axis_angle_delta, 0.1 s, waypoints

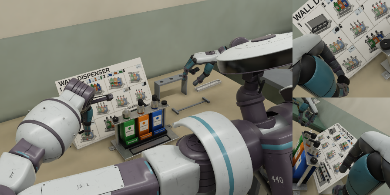R 641 -121 1015, 19 42 -89, 36 81 46, 18, tips 21 31 154, 23 84 155, 9 55 93. L 586 382 953, 0 0 -100, -100 6 0, 5, tips 21 -41 153, 23 -77 155, 9 -56 78. Base. Camera -383 575 1671, 77 -36 -52, -43 -90 -2

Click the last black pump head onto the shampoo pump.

right position: 0.1 0.0 0.0; rotation: 0.52 0.73 0.45 0.3; gripper: 1.9; thumb: 0.0 0.0 0.0; index: 0.0 0.0 0.0; middle: 0.0 0.0 0.0
left position: 2.6 -0.8 4.1; rotation: 0.02 -0.02 1.00 15.5; gripper: 0.0; thumb: 0.2 -1.6 -0.5; index: 0.3 1.6 -0.6; middle: 0.0 0.0 0.0
base: 0.0 0.0 0.0
